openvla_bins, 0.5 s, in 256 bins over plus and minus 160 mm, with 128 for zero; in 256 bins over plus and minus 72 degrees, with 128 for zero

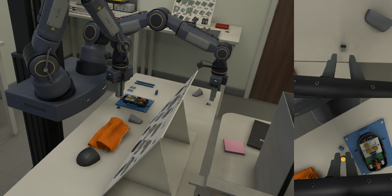R -120 -19 1116, -8 87 49, 67 -31 67, 11. L 309 -6 1206, -7 87 49, 41 -42 81, 26. Base. Camera 1413, 7 -87 -49

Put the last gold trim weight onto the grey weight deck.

154 116 179 126 157 145 0 128 128 128 128 128 128 60 128 128 128
